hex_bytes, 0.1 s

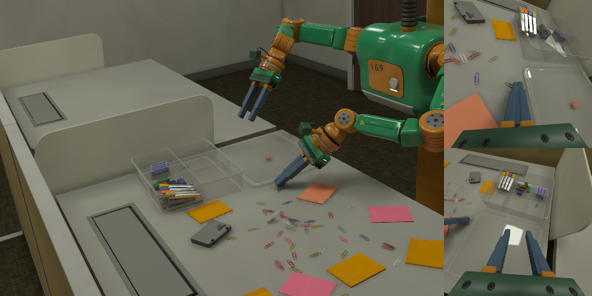R 17 544 1460, -52 74 -43, -62 2 78, 34. L 83 651 1251, -75 66 5, -30 -41 86, 0. Camera 668, -4 40 92, 100 10 0

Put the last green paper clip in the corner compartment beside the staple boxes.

80280080480080080093C7958117AB7A17C185FFFF
